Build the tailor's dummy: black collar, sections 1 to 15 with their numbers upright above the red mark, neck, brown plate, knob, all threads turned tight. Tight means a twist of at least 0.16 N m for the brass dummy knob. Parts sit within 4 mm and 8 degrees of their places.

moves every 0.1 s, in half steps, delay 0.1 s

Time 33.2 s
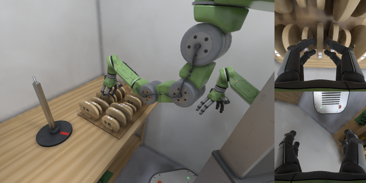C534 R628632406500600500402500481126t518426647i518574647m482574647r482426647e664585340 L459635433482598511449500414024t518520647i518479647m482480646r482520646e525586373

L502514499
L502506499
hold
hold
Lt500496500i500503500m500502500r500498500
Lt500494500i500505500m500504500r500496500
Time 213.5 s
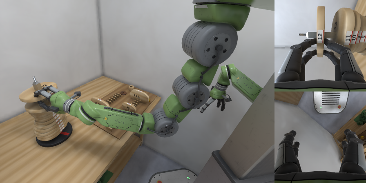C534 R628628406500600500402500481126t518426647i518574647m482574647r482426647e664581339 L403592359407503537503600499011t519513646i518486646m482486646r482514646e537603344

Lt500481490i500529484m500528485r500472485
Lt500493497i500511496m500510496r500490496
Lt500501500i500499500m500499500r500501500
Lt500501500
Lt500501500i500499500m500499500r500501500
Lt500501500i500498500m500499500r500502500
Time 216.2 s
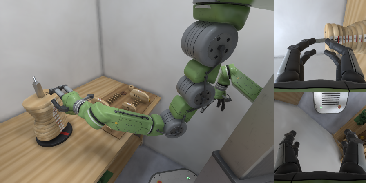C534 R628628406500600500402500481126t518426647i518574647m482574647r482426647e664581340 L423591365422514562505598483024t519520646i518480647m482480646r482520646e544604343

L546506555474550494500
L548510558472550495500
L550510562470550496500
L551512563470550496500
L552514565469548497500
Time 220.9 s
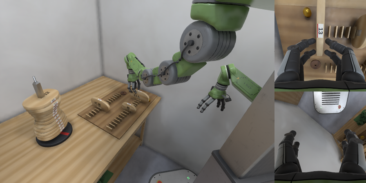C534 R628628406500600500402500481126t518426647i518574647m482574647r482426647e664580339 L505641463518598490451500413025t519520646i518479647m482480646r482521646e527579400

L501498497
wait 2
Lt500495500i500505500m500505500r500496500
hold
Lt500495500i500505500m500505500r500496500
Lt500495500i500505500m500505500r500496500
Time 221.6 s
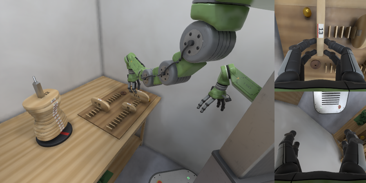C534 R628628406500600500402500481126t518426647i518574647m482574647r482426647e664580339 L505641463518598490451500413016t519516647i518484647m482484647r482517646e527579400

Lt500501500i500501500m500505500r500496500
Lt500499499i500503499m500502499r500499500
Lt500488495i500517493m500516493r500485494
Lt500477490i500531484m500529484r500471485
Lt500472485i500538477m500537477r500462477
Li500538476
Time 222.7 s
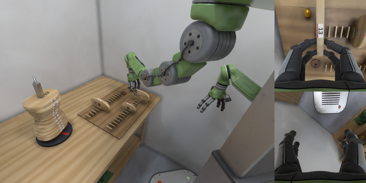C534 R628628406500600500402500481126t518426647i518574647m482574647r482426647e664580339 L505637463518598490451500413011t519513646i518486646m482487646r482514646e527578400

L491410489498502505500
L480398481496506509500
L469394474492510514500
L460392465489512517500
L453394457488512520500
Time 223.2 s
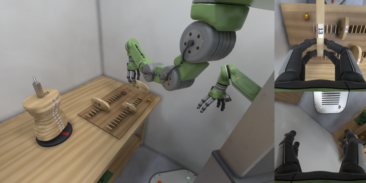C534 R628628406500600500402500481126t518426647i518574647m482574647r482426647e664580339 L500612459509599486446493416011t519513646i518486646m482487646r482514646e527563399

L448400451488514523500
L444402449486516524500
L441406448485516527500
L439410447485518527500
L437416444484518529500
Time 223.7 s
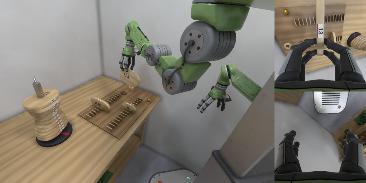C534 R628628406500600500402500481126t518426647i518574647m482574647r482426647e664580339 L485586446484596476439472426011t519513646i518486646m482487646r482514646e528543393

L432418439483518532500
L429424434482520533500
L424430432483522535500
Re500498500 L420440430482522537500e495564482
Re502498499 L417450425480522538500e495570475
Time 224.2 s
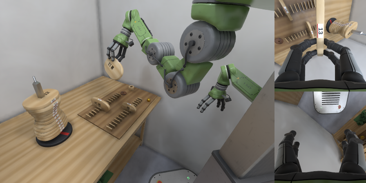C534 R628628406500600500402500481126t518426647i518574647m482574647r482426647e664580339 L464566429453583470439444443011t519513646i518486646m482487646r482514646e529549387

Re502500499 L416462423480524538500e496574468
L415470424480524538500
L414480422479524541500
L413490420480524543500
L413500420479524541500
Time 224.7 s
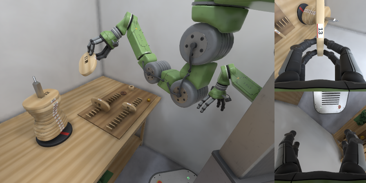C534 R628628406500600500402500481126t518426647i518574647m482574647r482426647e664580339 L440557409422556472454418467011t519513646i518486646m482487646r482514646e529568375

L415506421479524541500
L415514421480524543500
L414522422480524543500
L418530426481524540500
L427536433483522535500
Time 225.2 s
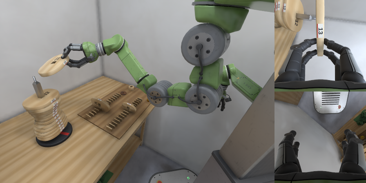C534 R628628406500600500402500481126t518426647i518574647m482574647r482426647e664580339 L416560389403520484482402490011t519513646i518486646m482487646r482514646e534583358

L442536445486516528500
L461534462491512521500
L479526479493508513500
L492516490
L501508497
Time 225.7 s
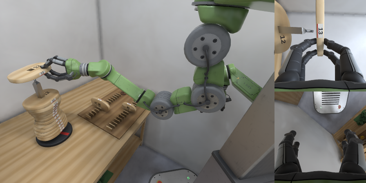C534 R627628406500600500402500481126t518426647i518574647m482574647r482426647e664580339 L404568379400501495499400500011t519513646i518486646m482487646r482514646e535588353

hold
hold
hold
hold
L502502499
L503506501
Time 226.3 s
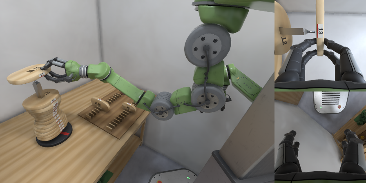C534 R628628406500600500402500481126t518426647i518574647m482574647r482426647e664580339 L404570379400501495499400500011t519513646i518486646m482487646r482514646e535589353

L504514500500498500500
L505522502501498497500
L504526503
L503526501
L502526499
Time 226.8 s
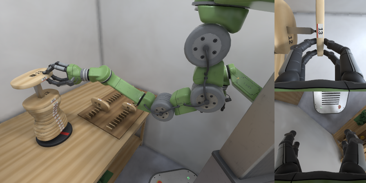C534 R628628406500600500402500481126t518426647i518574647m482574647r482426647e664580339 L404576379400502494498400500011t519513646i518486646m482487646r482514646e536590353

L502522499
L502524499
L502524499
L502530499
L502530499
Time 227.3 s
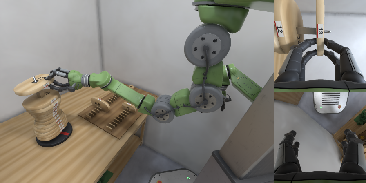C534 R628628406500600500402500481126t518426647i518574647m482574647r482426647e664580339 L404583379400502494498400500011t519513646i518486646m482487646r482514646e537593352

L502526499
L502514499
L502506499
hold
hold
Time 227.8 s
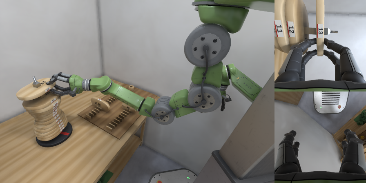C534 R628628406500600500402500481126t518426647i518574647m482574647r482426647e664580339 L404588379400502494498400500011t519513646i518486646m482487646r482514646e537594352

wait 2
Lt500480491i500530484m500528485r500472485
Lt500493497i500511496m500510496r500490496
Lt500501500i500499500m500499500r500501500
Lt500501500
Lt500502500i500499500m500499500r500501500
Lt500502500i500499500m500498500r500501500
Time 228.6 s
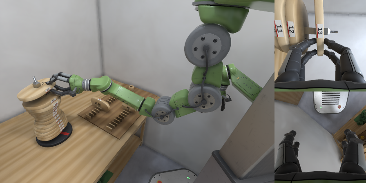C534 R628628406500600500402500481126t518426647i518574647m482574647r482426647e664580339 L404587379400502494498400500016t519515646i518483647m482484646r482517646e537594352

Lt500503500i500497500m500497500r500503500
hold
Lr500501500
Li500499499
Li500500499
L504498500
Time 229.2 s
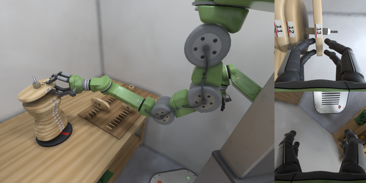C534 R628628406500600500402500481126t518426647i518574647m482574647r482426647e664580339 L404587379400502494498400500023t519518646i518479646m482481646r482519646e537594352

L509500500i500501500
L513502499
L518504499
L521506500
L521506500
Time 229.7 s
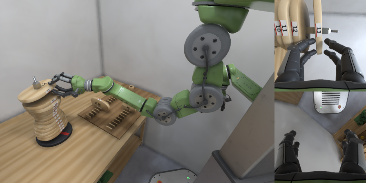C534 R628628406500600500402500481126t518426647i518574647m482574647r482426647e664580339 L408589379400502494498400500022t519518646i518480646m482481646r482519646e540595351

L522502499499500498500
L525498500500498500500
L530488504506498503500
L534484508515496506500t500501500m500499500
L535484517526494511500r500501500
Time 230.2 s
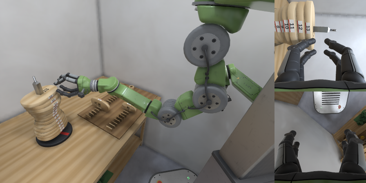C534 R628628406500600500402500481126t518426647i518574647m482574647r482426647e664580339 L415587380400501493499400495022t519518646i518480646m482481646r482519646e545596349

L533492523538490515500t500502500
L530504529550484516500m500499500
L527514533557480516500r500501500
L527520536559476515500
L526522534561474512500
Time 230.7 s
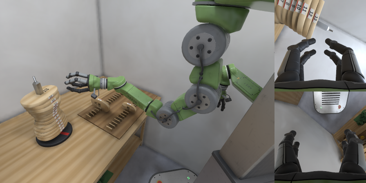C534 R628628406500600500402500481126t518426647i518574647m482574647r482426647e664580339 L424590389404494473520417448024t519520646i518480646m482480646r482520646e543600354

L523522533559472508500
L523522533557468505500
L524522530558466502500
L523524529557464500500
L520526528554462498500
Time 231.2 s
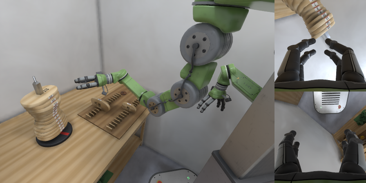C534 R628628406500600500402500481126t518426647i518574647m482574647r482426647e664580339 L429596396415509448541450424024t519520646i518480646m482480646r482520646e532596370

L520524528553460496500
L519524526553458496500
L521524525551456497500
L520524523551456497500
L517524523549454498500
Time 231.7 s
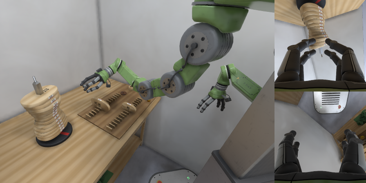C534 R628628406500600500402500481126t518426647i518574647m482574647r482426647e664580339 L435605404439539431570485430024t519520646i518480646m482480646r482520646e521585386

L516524521549452498500
L516524521549452498500
L518528520547452499500
L517528518547450499500
L517528518547448502500
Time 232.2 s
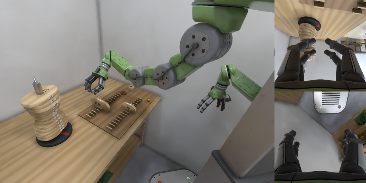C534 R628628406500600500402500481126t518426647i518574647m482574647r482426647e664580339 L440613410470570435594509466024t519520646i518480646m482480646r482520646e510572393

L517526518545446503500
L519528517545446503500
L517528518544448505500
L518528515542446506500
L517528514541446507500
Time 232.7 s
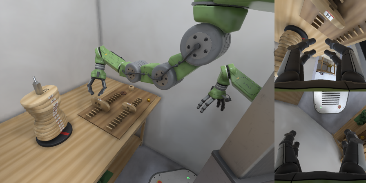C534 R627628406500600500402500481126t518426647i518574647m482574647r482426647e664580339 L445622416494591459596516521024t519520646i518480646m482480646r482520646e506568389

L517528514539446508500e510526465
L517528514537446509500e518536463
L518528515535446510500e526540460
L518528513535446513500
L517526511532450512500
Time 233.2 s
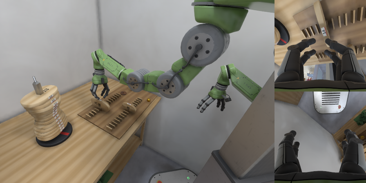C534 R627628406500600500402500481126t518426647i518574647m482574647r482426647e664580339 L449630421497600491571509570024t519520646i518480646m482480646r482520646e511577379

L515522510526458511500
L511516508520470507500
L506510503512480505500
L504504500506490503500
hold
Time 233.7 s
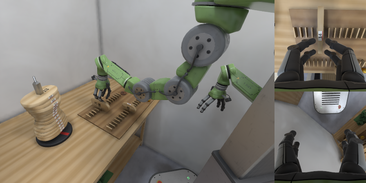C534 R628628406500600500402500481126t518426647i518574647m482574647r482426647e664580339 L451634423491599505550500586024t519520646i518480646m482480646r482520646e517583373

hold
hold
L502502499
L500508500
L500518500
L500524500498498501500
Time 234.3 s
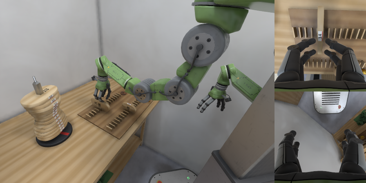C534 R628628406500600500402500481126t518426647i518574647m482574647r482426647e664580339 L451636424491599506550500586024t519520646i518480646m482480646r482520646e517584373

L501530497
L503528496500500500500
L503522496
L502514499
hold
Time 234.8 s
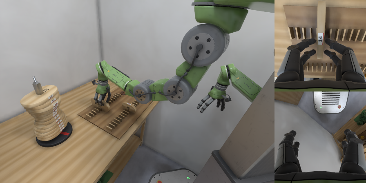C534 R627628406500600500402500481126t518426647i518574647m482574647r482426647e664580339 L451644423491600505550500587024t519520646i518480646m482480646r482520646e517585373

L502500499
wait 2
Lt500498500i500503500m500503500r500498500
Lt500496500i500505500m500505500r500495500
Lt500496500
Lt500496500i500505500m500505500r500495500
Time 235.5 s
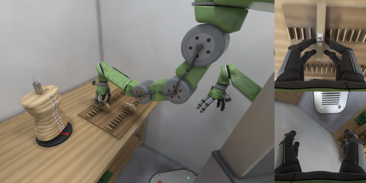C534 R628628406500600500402500481126t518426647i518574647m482574647r482426647e664580339 L451644423491599505550500587017t519517646i518484647m482483647r482517646e517586373

Lt500496500i500505500m500505500r500495500
Lt500496499i500506498m500506498r500494498
Lt500486494i500521490m500521490r500479490
Lt500476487i500534480m500534480r500466480
Lt500474485i500537477m500537477r500463477
L502490499
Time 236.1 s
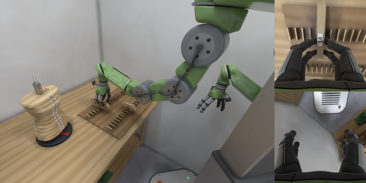C534 R627628406500600500402500481126t518426647i518574647m482574647r482426647e664580339 L451644423491599505550500587011t519514646i518486646m482486646r482514646e517586373

L504478498
L502460495501502502500t499476487
L498440492500502504500
L493418488498504508500
L488400482495508512500e499482503
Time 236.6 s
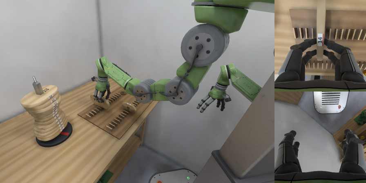C534 R627628406500600500402500481126t518426647i518574647m482574647r482426647e664580339 L450632422488599505551502586011t518514645i518486646m482486646r482514646e518583373

L483388473492512518500e497482504
L478382469489514522500
L474378466487516526500
L473380463487516526500
L471380459486516528500
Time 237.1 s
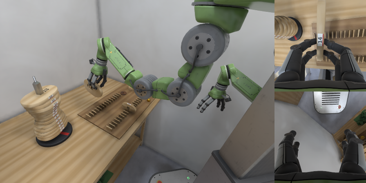C534 R628628406500600500402500481126t518426647i518574647m482574647r482426647e664580340 L443601414468595498560522577011t518514645i518486646m482486646r482514646e517577373

L469386456485518531500
Re500498500 L467392452483520532500e489498501
L463398450483522535500
L458406448482524537500
L454416445481524540500
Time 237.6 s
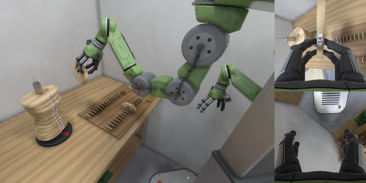C534 R628628406500600500402500481126t518426647i518574647m482574647r482426647e664580339 L432572401440580494562551559011t518514645i518486646m482486646r482514645e515576372

L445430446480524543500
L436444446480526543500
L428460448480528543500
L424474446479528546500
L432490439479528546500
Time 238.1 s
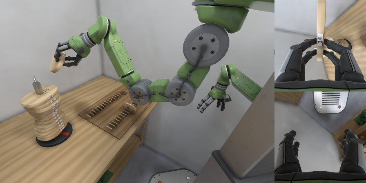C534 R627628406500600500402500481126t518426647i518574647m482574647r482426647e664580339 L410558385411546502545584530011t518514645i518486646m482486646r482514645e513584364

L443502433479528546500
L457516430479528546500
L471526427479528546500
L484534429483526544500
L491538439486522537500t500476487i500537477r500465479
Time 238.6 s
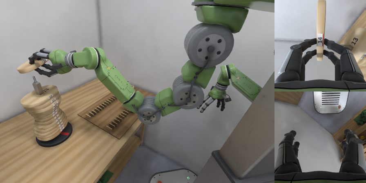C534 R627628406500600500402500481126t518426647i518574647m482574647r482426647e664580339 L401561369403514518515599507011t518514645i518486646m482486646r482513645e524597349

L495538455490516528500
L497534470492510518500
L498524485496506509500
L500514496
L503504501499500503500
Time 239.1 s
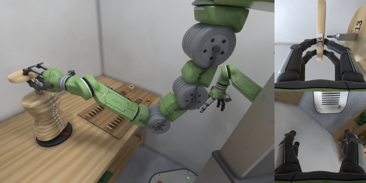C534 R627628406500600500402500481126t518426647i518574647m482574647r482426647e664580339 L399569361404501527501600500011t518514645i518486646m482486646r482514645e530601345

hold
L504498500
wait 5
L503498501
hold
hold
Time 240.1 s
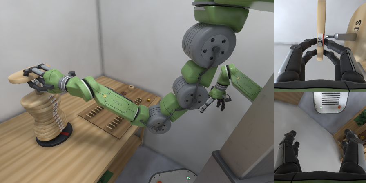C534 R627628406500600500402500481126t518426647i518574647m482574647r482426647e664580339 L400569362404500526500600500011t518514645i518486646m482486646r482514645e530601345

L504502500502500499500
L504506503501500497500
L504514503
L503522501501500497500
L503528501501498497500
L503528501
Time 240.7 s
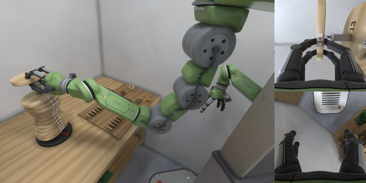C534 R627628406500600500402500481126t518426647i518574647m482574647r482426647e664580339 L400574362404502526503600500011t518514645i518486646m482486646r482514645e532602345

L503528501
L502524499
L502520499
L502516499
L503514501
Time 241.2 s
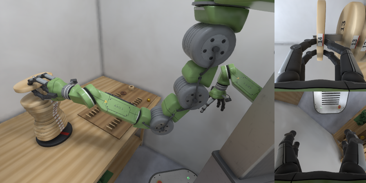C534 R627628406500600500402500481126t518426647i518574647m482574647r482426647e664580339 L400581362403503526503600500011t518514645i518486646m482486646r482514645e534603345

L503508501
hold
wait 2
Lt500487495i499521491m499520491r499481492
Lt500499500i500501500m500501500r500499500
Lt500501500i500499500m500499500r500501500
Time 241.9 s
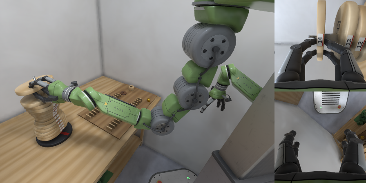C534 R627628406500600500402500481126t518426647i518574647m482574647r482426647e664580339 L400583362403503526503600500013t518515646i518486647m482485646r482515646e534603345

Lt500501500i500499500m500499500r500501500
Lt500501499i500499499m500499499r500501499
Lt500502499i500498499m500498499r500502499
Lt500502499
hold
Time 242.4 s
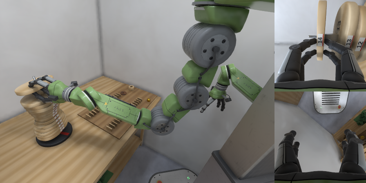C534 R628628406500600500402500481126t518426647i518574647m482574647r482426647e664580339 L400583362403503526503600500018t518518645i518483646m482483646r482517645e534603345

L504498500
L506500499
L510500497
L511500496500502500500t500499500
L516502496
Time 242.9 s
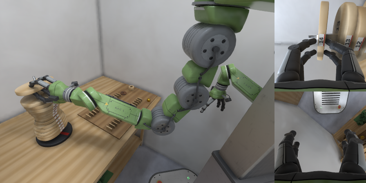C534 R627628406500600500402500481126t518426647i518574647m482574647r482426647e664580339 L401583362403503526503600500021t518519645i518482646m482482646r482518645e535603345

L518504495498500501500
L518506495
L518508495t500499500
L518508495
L518506495
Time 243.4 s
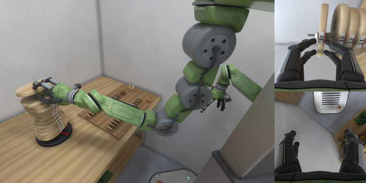C534 R628628406500600500402500481126t518426647i518574647m482574647r482426647e664580339 L405585361404503526503600499020t518518645i518482646m482482646r482518645e540604345

L519496497
L524486498501500497500t500501501i500498501m500499501r500501501
L524480510504496491500m500498501
L517476527507492484500t500502501r500502501
L512480551512486475500i500499500
